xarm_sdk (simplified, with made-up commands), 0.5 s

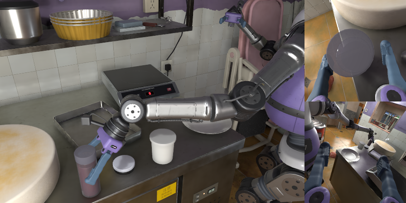R 423 -64 350, -38 92 -7, 92 38 11, 100. L 406 918 98, 32 59 -74, 88 -47 0, 100. Camera -66 1216 581, 55 -69 -47, -78 -62 0
right.set_servo_cartesian([423.4, -63.9, 350.1, 123.0, -82.6, 169.5])
right.set_gripper_position(850)
left.set_servo_cartesian([406.1, 917.9, 97.8, 179.7, -42.3, 61.9])
left.set_gripper_position(850)

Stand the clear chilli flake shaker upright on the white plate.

right.set_servo_cartesian([423.2, -64.2, 350.1, 122.8, -82.6, 169.7])
left.set_servo_cartesian([408.7, 921.9, 92.6, 180.1, -42.3, 61.6])
left.set_gripper_position(374)
